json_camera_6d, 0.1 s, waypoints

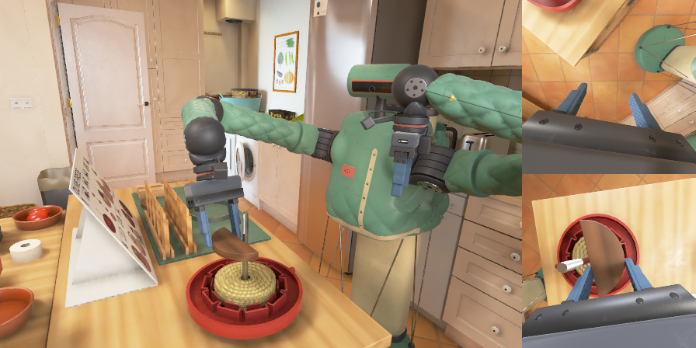R -80 130 663, 17 99 0, -82 14 -56, 56. L 306 26 704, -2 96 28, 53 -23 82, 76. Base. Camera 476, 2 -96 -28
{"right": {"position": [-0.080, 0.130, 0.663], "rotation": [0.551, -0.097, -0.829, -0.817, 0.142, -0.559], "gripper": 0.056}, "left": {"position": [0.306, 0.026, 0.704], "rotation": [-0.849, -0.164, 0.503, 0.528, -0.227, 0.818], "gripper": 0.076}, "base": [0.000, 0.000, 0.000]}

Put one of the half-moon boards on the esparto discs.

{"right": {"position": [-0.080, 0.161, 0.672], "rotation": [0.516, -0.093, -0.851, -0.841, 0.131, -0.524], "gripper": 0.053}, "left": {"position": [0.307, 0.026, 0.703], "rotation": [-0.849, -0.167, 0.501, 0.528, -0.230, 0.817], "gripper": 0.076}, "base": [0.000, 0.001, 0.000]}
